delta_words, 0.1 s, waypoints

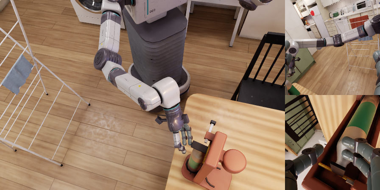R 82 844 246, 28 75 -60, 39 49 78, 28, tips 0 -23 146, 12 22 147, -12 22 146. L 296 577 807, -96 7 -29, -24 40 89, 126, tips 0 75 145, 12 -74 147, -12 -74 147. Camera 1174, -8 87 49, 100 9 0

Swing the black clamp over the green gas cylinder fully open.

R right 16 up 8 near 8 tipaway 0 close 1t500500500i500500500m500500499 L right 1 away 1 tipaway 0
